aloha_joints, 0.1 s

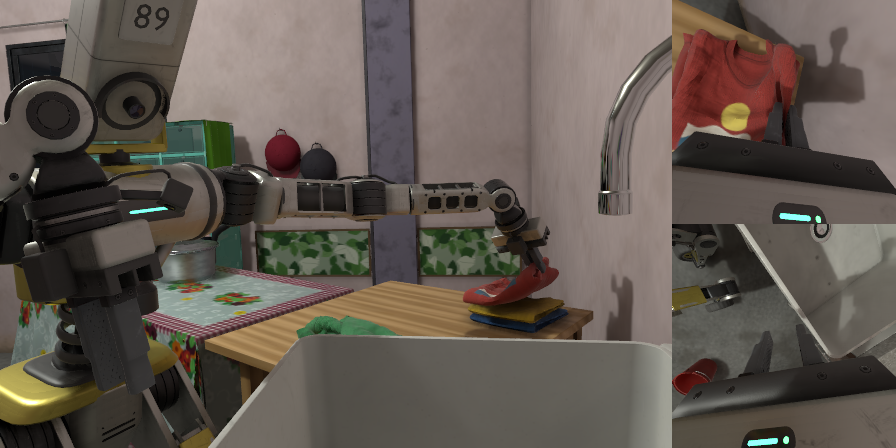R joints 63 57 -36 128 -89 115 -25, 357 -234 232, 15 9 -98, 99 -4 14, 34. L joints 72 68 -64 34 63 -59 -125, 454 777 129, 28 49 -83, 96 -14 24, 7. Torso joints 307. Base. Camera 744 -494 400, -55 83 -12, 84 54 -5
[1.248, 1.194, -1.114, 0.601, 1.101, -1.026, -2.190, 0.06, 1.104, 0.986, -0.624, 2.226, -1.545, 2.009, -0.428, 0.31, 0.307, 0.000, 0.000, 0.000]

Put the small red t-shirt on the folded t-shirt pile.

[1.225, 1.177, -1.104, 0.578, 1.118, -0.985, -2.186, 0.06, 1.104, 0.986, -0.624, 2.227, -1.545, 2.009, -0.428, 0.31, 0.307, 0.000, 0.000, 0.000]
